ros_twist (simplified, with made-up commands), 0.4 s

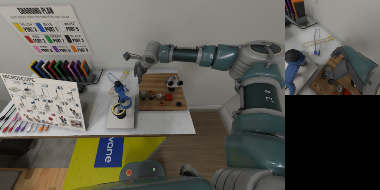R 572 -32 177, -19 18 -97, 98 13 -17, 57, tips 15 11 124, 23 83 125, 6 83 125, -10 40 66, -21 39 60. Base. Head -6 55. Camera 120 -15 639, 58 -6 -81, -10 -99 -1

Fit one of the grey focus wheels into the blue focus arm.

twist: {linear: {x: 0.036, y: -0.089, z: -0.125}, angular: {x: 0.42, y: -0.06, z: 0.96}}
gripper: {position: 0.057}
thumb: {thumb_x: 0.000, thumb_y: 0.000, thumb_z: 0.000}
index: {index_x: 0.000, index_y: 0.000, index_z: 0.000}
middle: {middle_x: 0.000, middle_y: 0.000, middle_z: 0.000}
ring: {ring_x: 0.000, ring_y: 0.000, ring_z: 0.000}
little: {little_x: 0.000, little_y: 0.000, little_z: 0.000}
cmd_vel: {linear: {x: 0.000, y: 0.000}, angular: {z: 0.000}}
head: {pan: 0.00, tilt: 0.00}
